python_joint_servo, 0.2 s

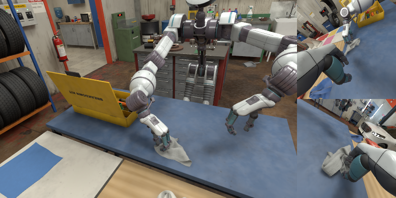R joints 97 2 -53 24 85 -64 -61, 985 27 22, 2 7 -100, 37 93 7, 24, tips 21 35 153, 29 81 154, 6 78 154. L joints 110 48 -84 62 114 -65 -52, 892 356 156, 0 -1 -100, -50 86 -1, 40, tips 21 -28 153, 30 -88 155, 6 -88 154. Torso joints 456. Base. Camera 1564 294 668, -76 -41 -51, -44 89 -7
right.servo_j([1.700, 0.043, -0.919, 0.426, 1.483, -1.115, -1.057])
right.gripper.move(0.024)
right.move_thumb(0.021, 0.035, 0.153)
right.move_index(0.029, 0.081, 0.154)
right.move_middle(0.006, 0.078, 0.154)
left.servo_j([1.919, 0.831, -1.459, 1.081, 1.993, -1.137, -0.907])
left.gripper.move(0.040)
left.move_thumb(0.021, -0.028, 0.153)
left.move_index(0.030, -0.088, 0.155)
left.move_middle(0.006, -0.088, 0.154)
torso.move(0.456)
base.move(0.000, 0.000, 0.000)

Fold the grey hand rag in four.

right.servo_j([1.709, 0.022, -0.911, 0.378, 1.489, -1.109, -1.085])
right.gripper.move(0.017)
right.move_thumb(0.022, 0.040, 0.153)
right.move_index(0.030, 0.078, 0.154)
right.move_middle(0.006, 0.074, 0.154)
left.servo_j([1.918, 0.829, -1.459, 1.076, 1.994, -1.138, -0.910])
left.move_thumb(0.021, -0.029, 0.153)
